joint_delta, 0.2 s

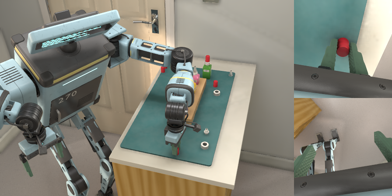R joints 8 126 25 128 117 -69 48, 385 -314 194, 0 0 -100, 0 -100 0, 110. L joints 112 31 -93 88 84 -84 79, 557 160 31, 0 0 -100, 38 -93 0, 22. Torso joints 382. Base. Camera 1263 -571 1074, -61 51 -60, 68 73 -6

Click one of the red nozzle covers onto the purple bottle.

R503499500500501498500500 L525505497510520490508497 T499
